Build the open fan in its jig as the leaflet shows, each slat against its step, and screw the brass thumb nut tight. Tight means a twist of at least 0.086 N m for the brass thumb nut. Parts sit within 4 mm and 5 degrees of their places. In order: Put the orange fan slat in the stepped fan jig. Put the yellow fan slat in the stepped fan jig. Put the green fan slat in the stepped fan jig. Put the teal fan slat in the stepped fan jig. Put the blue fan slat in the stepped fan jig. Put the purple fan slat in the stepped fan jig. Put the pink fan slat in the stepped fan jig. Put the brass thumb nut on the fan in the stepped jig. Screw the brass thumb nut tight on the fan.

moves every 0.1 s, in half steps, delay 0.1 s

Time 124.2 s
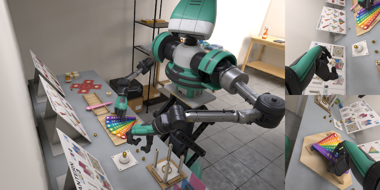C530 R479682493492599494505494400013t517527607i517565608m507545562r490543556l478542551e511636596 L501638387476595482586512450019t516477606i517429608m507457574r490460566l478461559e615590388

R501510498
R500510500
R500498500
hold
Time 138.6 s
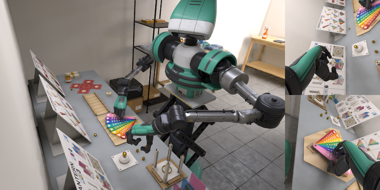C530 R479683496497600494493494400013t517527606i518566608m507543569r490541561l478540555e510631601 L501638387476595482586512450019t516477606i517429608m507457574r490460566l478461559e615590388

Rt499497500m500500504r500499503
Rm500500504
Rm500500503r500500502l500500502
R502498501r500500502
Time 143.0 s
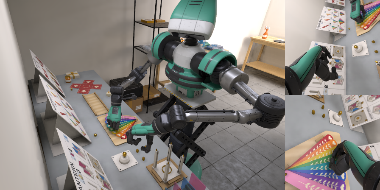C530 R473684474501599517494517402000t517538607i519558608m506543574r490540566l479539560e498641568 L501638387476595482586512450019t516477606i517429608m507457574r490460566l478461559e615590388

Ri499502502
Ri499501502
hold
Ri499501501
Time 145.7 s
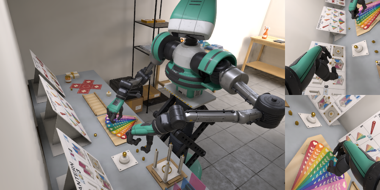C530 R468674473497600497438496422012t517528607i518566608m506543574r490540566l479539560e511649570 L501638387476595482586512450019t516477606i517429608m507457574r490460566l478461559e615590388

R451502467498568501500
R451502467501566498500
R450504465501566496500e477492412
R446504464504566495500e446472420
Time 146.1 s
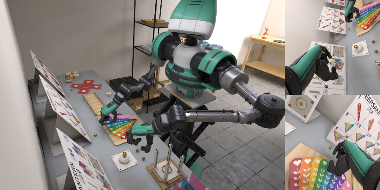C530 R458675466497600496408496461011t517528607i517566608m506543574r490540566l479539560e512651551 L501638387476595482586512450019t516477606i517429608m507457574r490460566l478461559e615590388

R441504465505566495500e434458419
R447514468505560497500e445456422
R456522473502552499500e466462430
R473522484501532498500
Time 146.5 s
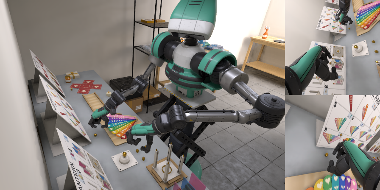C530 R446678459499600500400499506011t517528607i517566608m506543574r490540566l479539560e501642535 L501638387476595482586512450019t516477606i517429608m507457574r490460566l478461559e615590388

R491516493500512500500
R498508499
hold
R500500500500500500500
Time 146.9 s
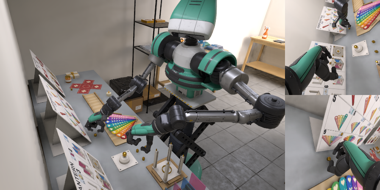C530 R444681458500600500401500516011t517528607i517566608m506543574r490540566l479539560e501641532 L501638387476595482586512450019t516477606i517429608m507457574r490460566l478461559e615590388

hold
R502502501
R501510502
R501520504
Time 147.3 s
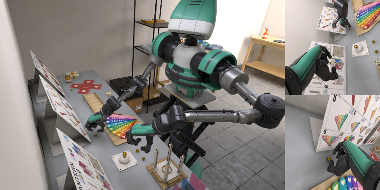C530 R444682458500600500401500516011t517528607i517566608m506543574r490540566l479539560e501642532 L501638387476595482586512450019t516477606i517429608m507457574r490460566l478461559e615590388

R501524504
R501522502
R500518500
R500512500
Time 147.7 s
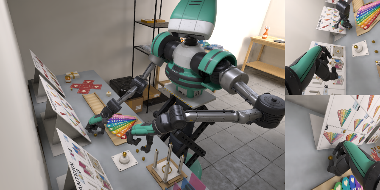C530 R444686458500600500401500516011t517528607i517566608m506543574r490540566l479539560e502642533 L501638387476595482586512450019t516477606i517429608m507457574r490460566l478461559e615590388

hold
hold
R500500500
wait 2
R502502501
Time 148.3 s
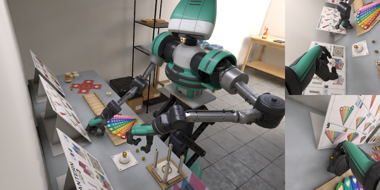C530 R444688458500600500401500516011t517528607i517566608m506543574r490540566l479539560e503642533 L501638387476595482586512450019t516477606i517429608m507457574r490460566l478461559e615590388

R502506501
R500508500
R500508500
R500508500
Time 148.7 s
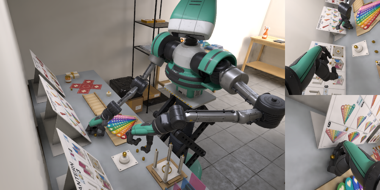C530 R444689458500600500401500516011t517528607i517566608m506543574r490540566l479539560e503643533 L501638387476595482586512450019t516477606i517429608m507457574r490460566l478461559e615590388

R500508500
R500498500
hold
hold
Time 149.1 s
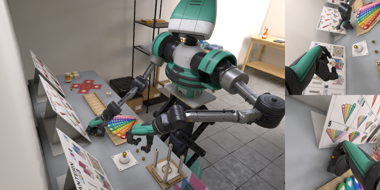C530 R444689458500600500401500516011t517528606i517566608m506543574r490540566l479539560e503643533 L501638387476595482586512450019t516477606i517429608m507457574r490460566l478461559e615590388

hold
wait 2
R499498504t500503500i500497500
R496498505t500505500i500495500
Ri500495500
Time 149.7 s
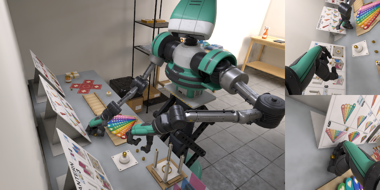C530 R443689459500600500401500516008t517530606i518564608m506543574r490540566l479539560e503643533 L501638387476595482586512450019t516477606i517429608m507457574r490460566l478461559e615590388

Ri501494500
Ri501494500
Ri500499499
Rt501500499i500498498
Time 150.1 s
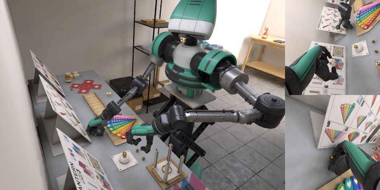C530 R443689459500600500401500516004t517532607i518560609m506543574r490540566l479539560e503643533 L501638387476595482586512450019t516477606i517429608m507457574r490460566l478461559e615590388

Rt501503498i501496497m500501498r500501498l500500498
Rt501505497i501494497m501500497r500500497l501500497
Rm501500497
Rt500507497i501493497m500500497r500500497l501501497
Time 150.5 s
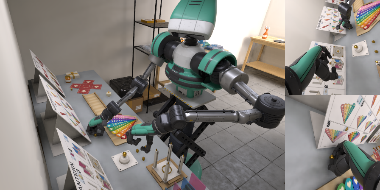C530 R443689459500600500401500516003t518533605i518559607m507543571r490540563l479539557e503643533 L501638387476595482586512450019t516477606i517429608m507457574r490460566l478461559e615590388

Rm500500497r500500497
Ri501492497m500500497l500500498 L499500504t500498500i500503500
Rt501507497m500500497r500501497l500500498 L498500516502502499500t501496500i501505500
Rm500500497l500500498 L494502536505506495500t501496500
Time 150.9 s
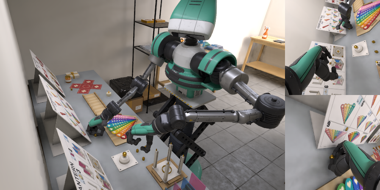C530 R443689459500600500401500516002t517534606i518559608m507543567r490540560l479540554e503643533 L501638388476596482586512450016t517476606i517432608m507457574r490460566l478461559e615590388

Rm500500497r500501497l500501498 L487504567509510492500t501497500i501505500
L483508597511514491500t500498500i500505500
Rm500501498r500501498l500501498 L480512613507520496500t500498500i500505500
L481520617504522501500t500497500i500505500
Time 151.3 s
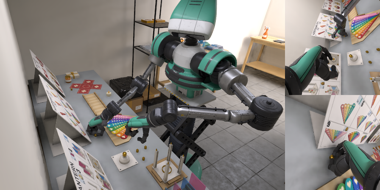C530 R443689459500600500401500516002t518534606i518559608m507544564r490541557l478541552e503643533 L498640407480597490581511442010t517472606i518438608m507457574r490460566l478461559e609593387

L483542610499522504500t500497500i500505500
Rm500501499r500501499 L485566596496522505500t500496500i500505500
L485590575497522503500t500496500i500503500e462536504
L483602560500522500500t500496500
